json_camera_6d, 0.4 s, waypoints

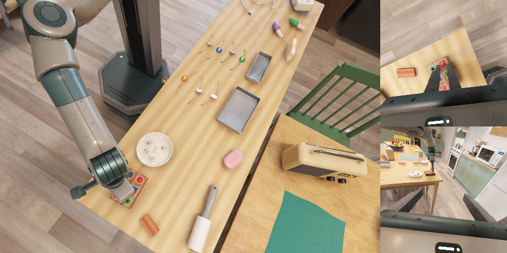R -626 -289 631, 42 90 9, -84 42 -35, 128. L -240 217 694, -21 50 84, -69 -69 23, 21. Camera 802, 10 -39 -92
{"right": {"position": [-0.626, -0.289, 0.631], "rotation": [0.351, -0.071, -0.934, -0.839, 0.420, -0.347], "gripper": 0.128}, "left": {"position": [-0.240, 0.217, 0.694], "rotation": [-0.693, 0.532, -0.486, -0.690, -0.686, 0.233], "gripper": 0.021}}

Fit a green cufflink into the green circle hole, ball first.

{"right": {"position": [-0.627, -0.290, 0.631], "rotation": [0.351, -0.072, -0.934, -0.839, 0.419, -0.348], "gripper": 0.128}, "left": {"position": [-0.195, 0.137, 0.703], "rotation": [-0.855, 0.511, -0.092, -0.504, -0.774, 0.385], "gripper": 0.021}}
